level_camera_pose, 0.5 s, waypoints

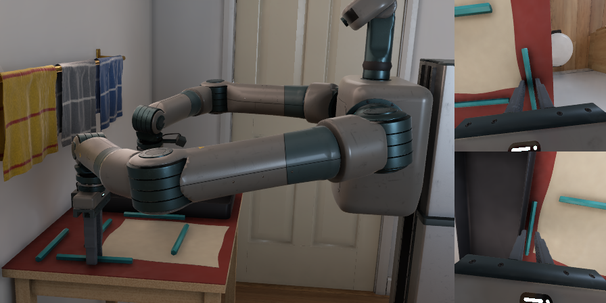R -196 483 1399, 2 97 26, -6 26 -96, 23. L -296 524 1115, 0 100 0, -6 0 -100, 28. Base. Camera 539, 1 23 97, 100 -3 0
R451621600502597526494526404023 L426631529500600500494500400028 B500500500

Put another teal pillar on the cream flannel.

R451631602
